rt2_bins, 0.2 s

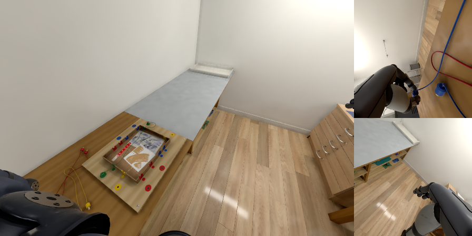R 460 -309 1279, 0 0 -100, 100 0 0, 96, tips 15 -12 123, 21 106 124, 4 106 125, -13 107 122, -28 104 102. L -22 469 841, -6 -78 -63, 100 -7 -1, 3, tips 15 -34 124, 16 -60 125, 6 -44 71, -10 -40 63, -21 -39 57. Base. Head 20 40. Camera 130 29 1445, 72 26 -64, 34 -94 0

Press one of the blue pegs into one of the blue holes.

0 128 128 128 128 128 128 0 128 128 128 128 128 128 128 128 128 128 128 128 128 128 128 128 134 142 137 136 150 255 128 130 129 128 126 128 128 128 127 128 128 127 128 128 128 128 128 128 128 128
